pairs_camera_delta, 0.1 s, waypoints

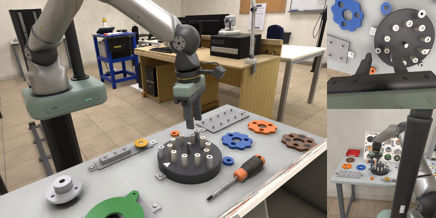R 89 33 632, 16 91 38, -51 41 -76, 44. Base. Camera 389, -6 -91 -40

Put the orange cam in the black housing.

position x=-19 y=-13 z=+31 rotation rx=+4.5 ry=+34.5 rz=+16.8 | base forward=+1 left=+0 turn_left=+0.0
